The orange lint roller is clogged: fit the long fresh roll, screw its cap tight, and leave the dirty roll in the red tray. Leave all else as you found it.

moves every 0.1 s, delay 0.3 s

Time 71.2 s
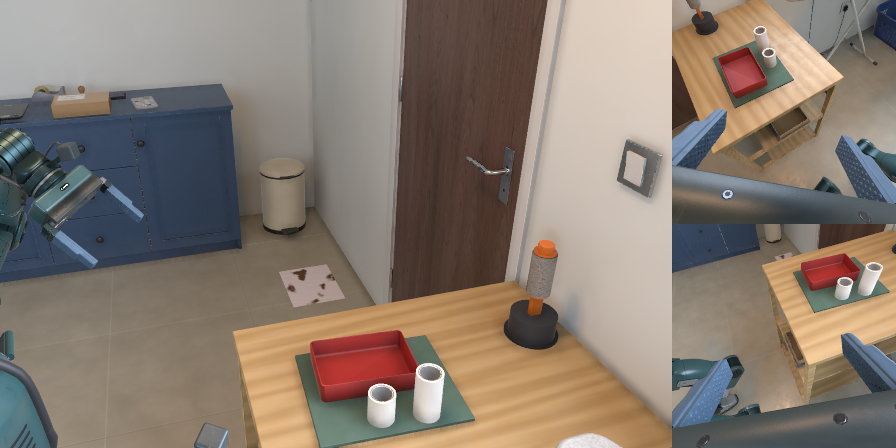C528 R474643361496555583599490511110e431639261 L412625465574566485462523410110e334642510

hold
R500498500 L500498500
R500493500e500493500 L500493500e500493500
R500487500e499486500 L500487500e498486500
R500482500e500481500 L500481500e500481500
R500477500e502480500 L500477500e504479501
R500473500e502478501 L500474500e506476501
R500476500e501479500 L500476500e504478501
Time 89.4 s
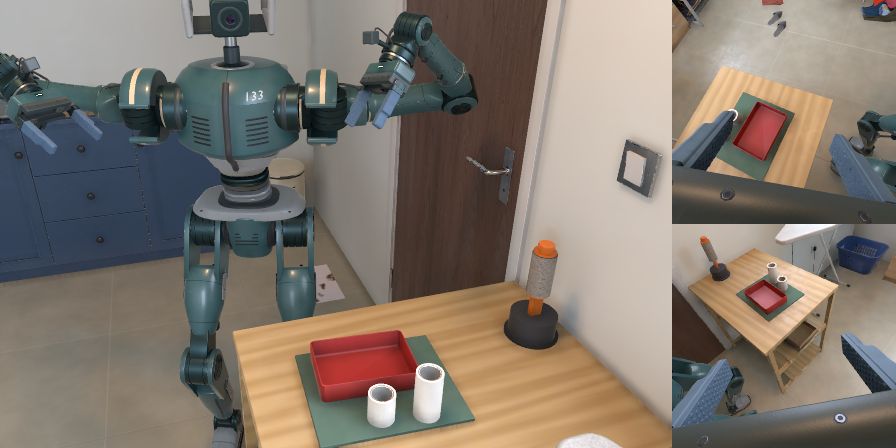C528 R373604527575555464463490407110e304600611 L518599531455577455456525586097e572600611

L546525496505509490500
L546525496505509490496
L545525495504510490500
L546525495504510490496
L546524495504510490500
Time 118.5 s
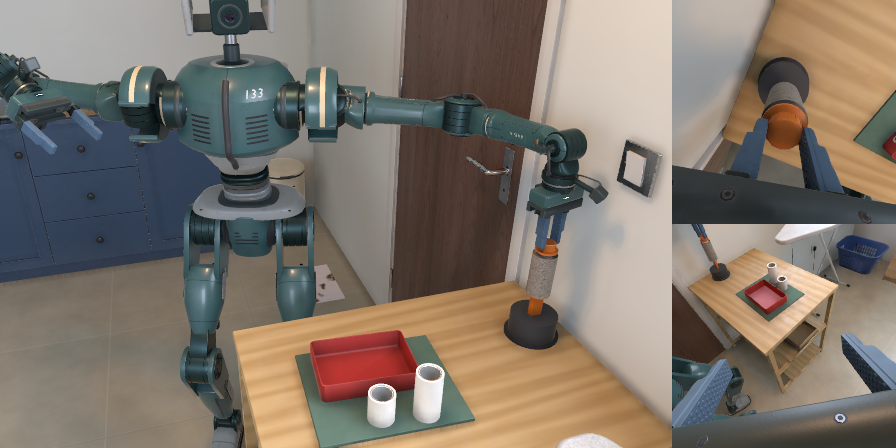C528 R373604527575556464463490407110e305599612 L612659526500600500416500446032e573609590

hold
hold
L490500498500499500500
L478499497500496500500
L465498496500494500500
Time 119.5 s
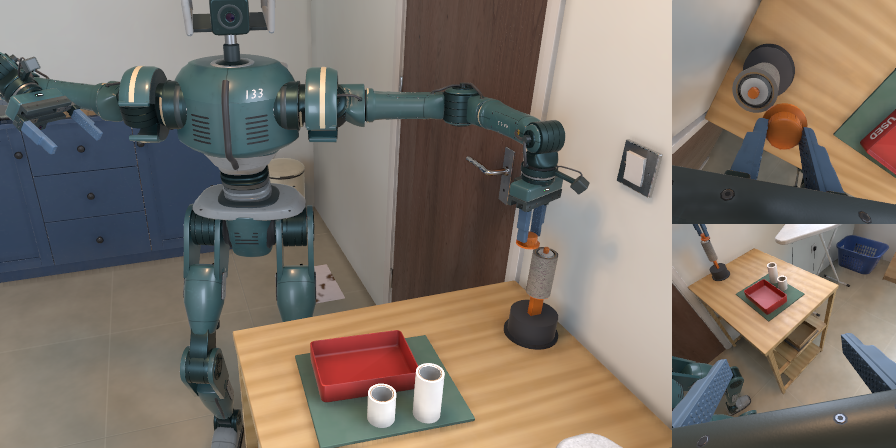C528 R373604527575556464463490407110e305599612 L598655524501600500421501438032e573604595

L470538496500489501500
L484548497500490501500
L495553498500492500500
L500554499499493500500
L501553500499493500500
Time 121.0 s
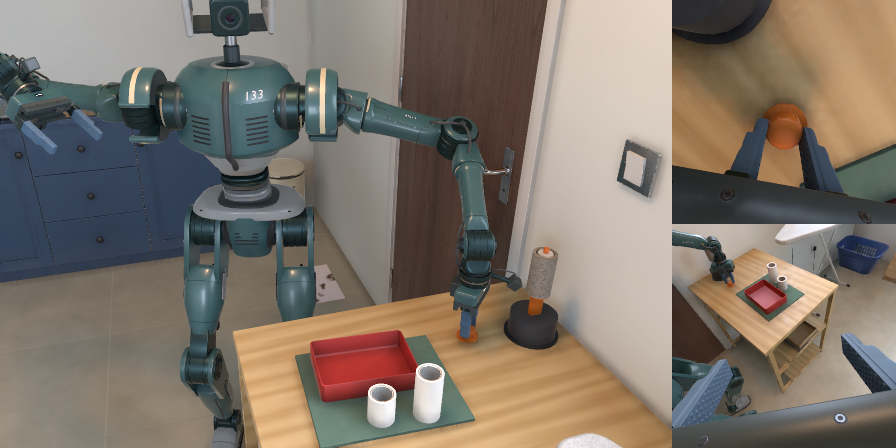C528 R373604527575556464463490407110e305600612 L574713521500600500452501412032e571622587

hold
hold
L501490500499498497522
L502478500499495494500
L503466500498492491500
L503458500498490489500
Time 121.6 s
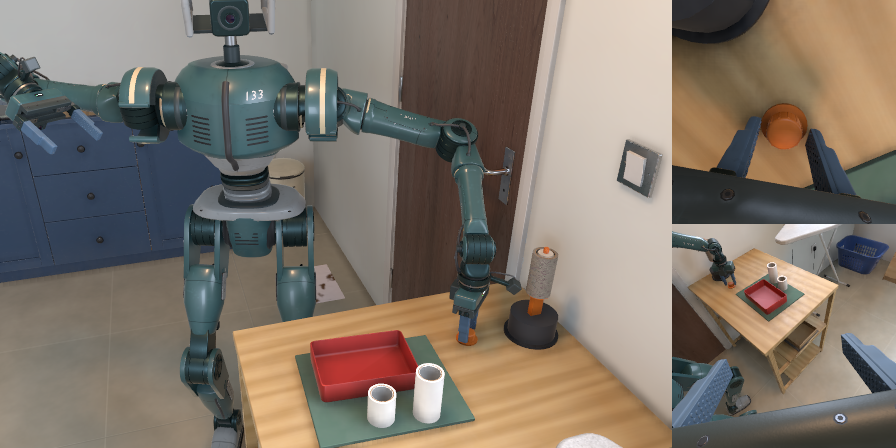C528 R373604527575556464463490407110e305600612 L574714521500600500452500412046e570623587

L506454500498488487500
L510453501498487487500
L515456502497487487500
L519458502497488486500
L523461503498488486500
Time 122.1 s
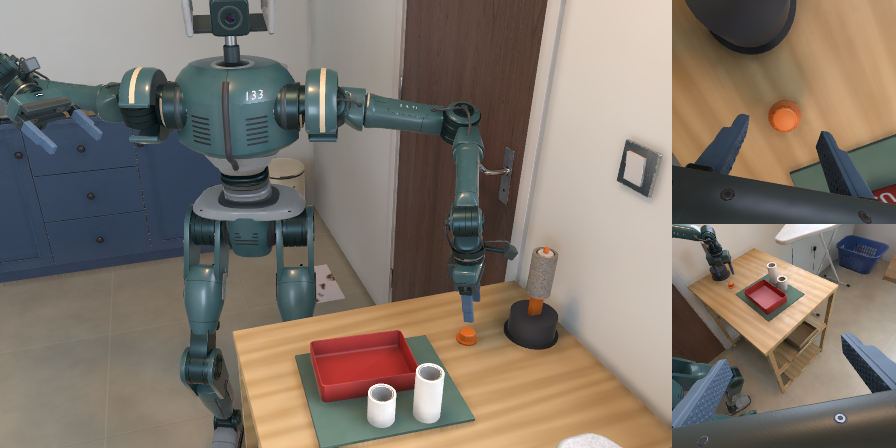C528 R373604527575555464463490407110e305600612 L576693521521598498469505405068e573611592

L528464504498487487500
L533467505497487487500
L537469506497488486500
L539473506498489487500
L539478506498490488500
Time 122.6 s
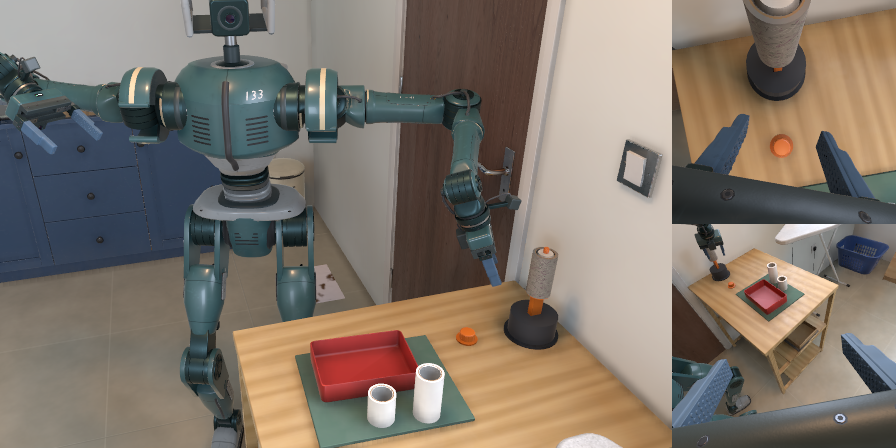C528 R373604527575555464463490407110e305600612 L589672522544590501494505400068e573606595

L532485505498492491500
L522490503499494494500
L511495501
L503498500
L500500500500500499500
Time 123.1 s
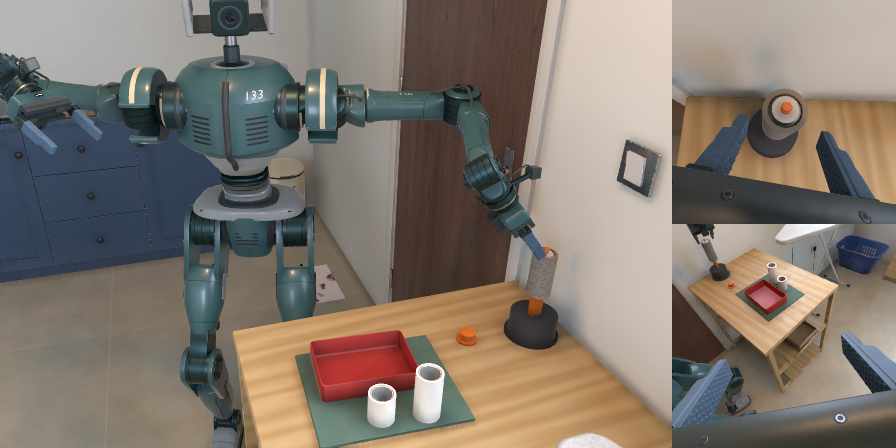C528 R373604527575555464463490407110e305600612 L608660526561579508513500401068e573605596

hold
hold
L503507500500500500497
L506514500500500500496
L509522501
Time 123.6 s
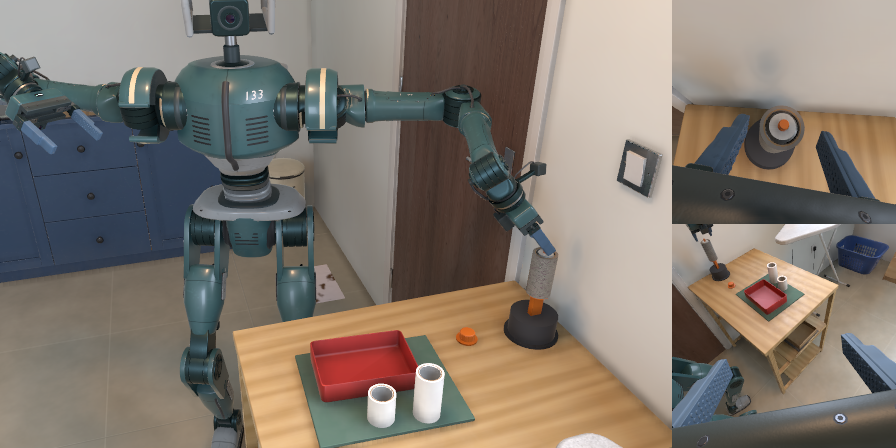C528 R373604527575556464463490407110e305600612 L609659526563577509515500401068e573605595

L510527500500500500497
L511527501
L510524501500500500497
L508518500
L505512500500501500497
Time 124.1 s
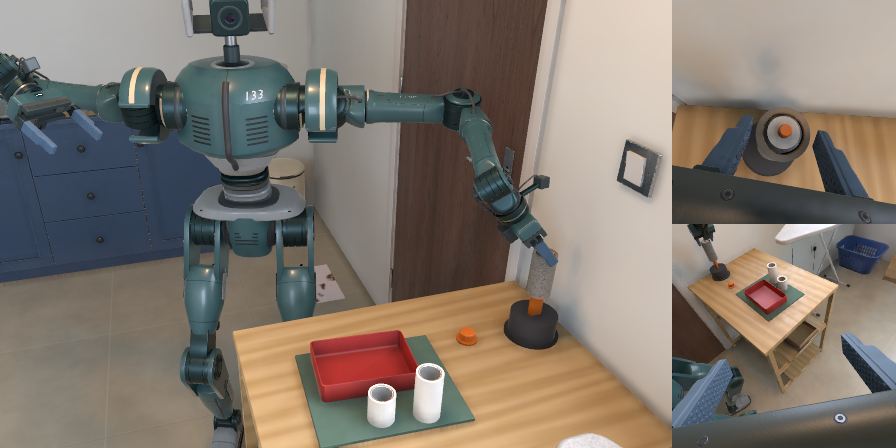C528 R373604527575555464463490407110e305600612 L613669526562578509515500401061e573608594

L502506501
L501502500499500500497
hold
L500500500500500500497
hold
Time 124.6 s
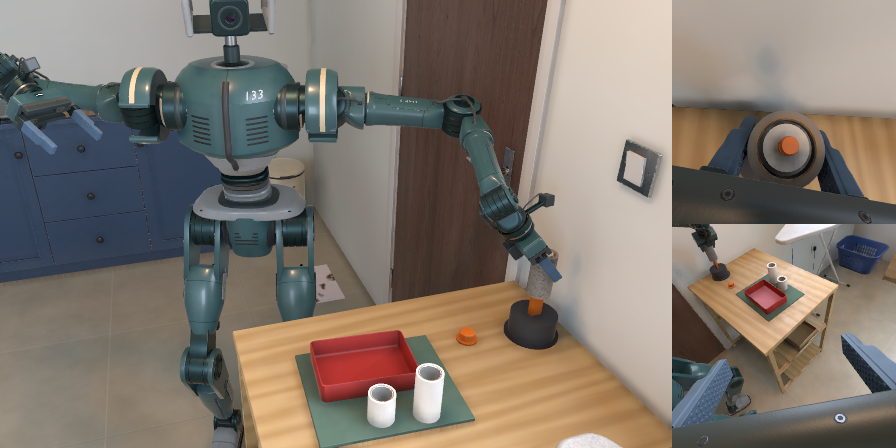C528 R373604527575556464463490407110e305600612 L617676527563577509514500401053e573610593

hold
hold
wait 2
L500492500
L500484500
L500481500
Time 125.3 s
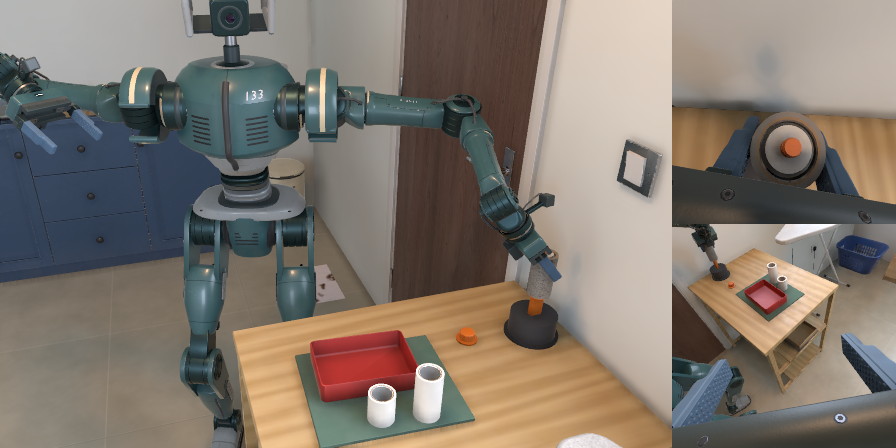C528 R373604527575556464463490407110e305600612 L617676527563577509514500401050e573610593

L500485500
L500491500
L500497499500500500497
L500499500500500500509
L500500500
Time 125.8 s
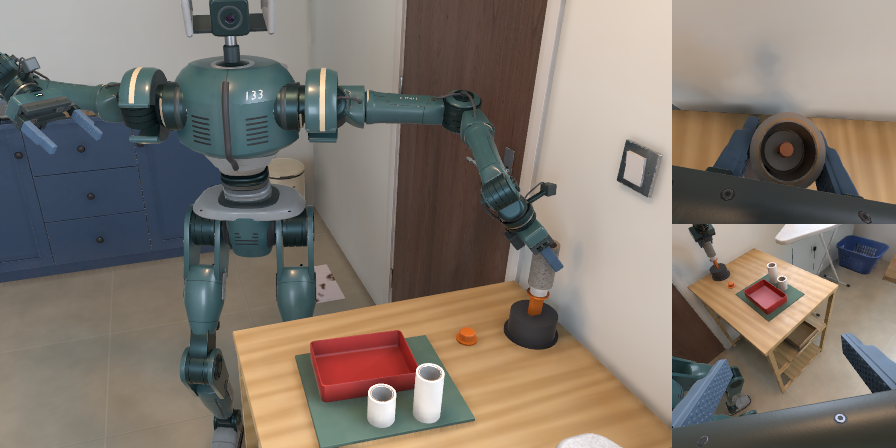C528 R373604527575555464463490407110e305600612 L616669527563578509514500401050e573607594

hold
hold
L500491500
L500479500
L500466500
L500458500
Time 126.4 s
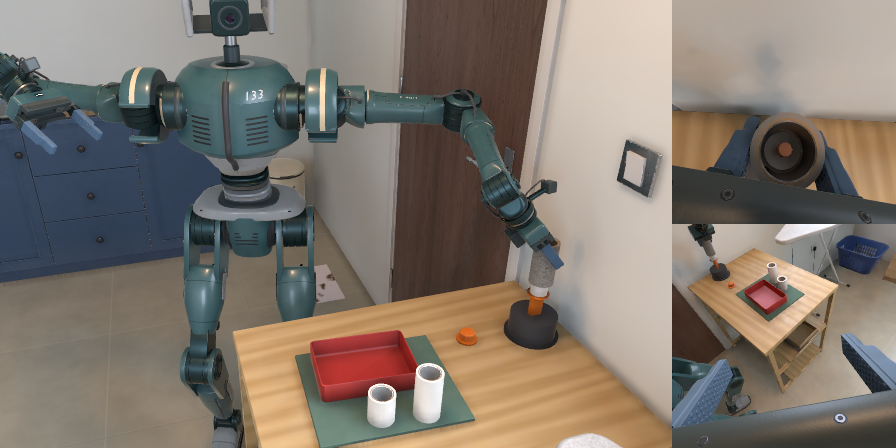C528 R373604527575556464463490407110e305600612 L616669527562578509514500401049e573607594

L498452499500501500500
L495453498500503500500
L484467493500508500500
L473484488500514500500
L468496484500517500500
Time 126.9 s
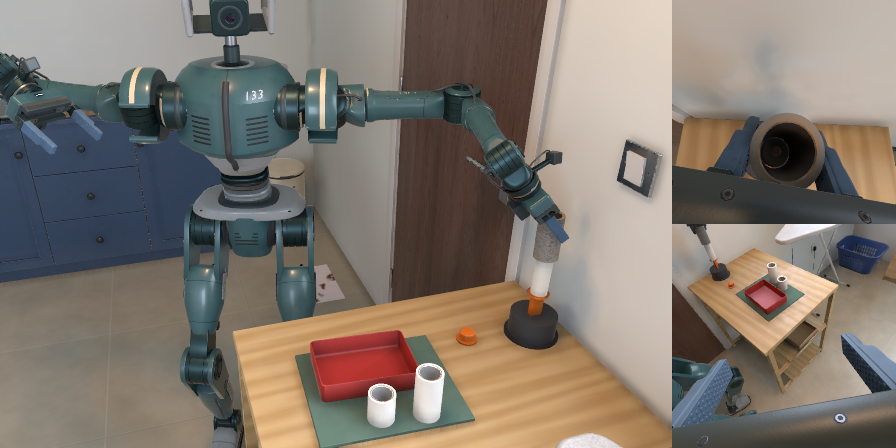C528 R373604527575556464463490407110e305600612 L616647526563578508513500401049e573603597

L467502484500518500500
L465507484500518500500
L463510483500518500500
L461514482500518500500
L460518482500518500500
